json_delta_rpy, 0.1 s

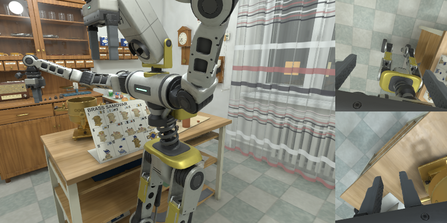R 400 -609 299, 0 0 -100, -48 -88 0, 28. L 307 148 528, 0 0 -100, 0 -100 0, 110. Base. Camera 507 657 524, -60 -75 -27, -78 62 -1

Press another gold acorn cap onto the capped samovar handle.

{"base": {"forward": -0.4, "left": 0.0, "turn_left": 0.0}}
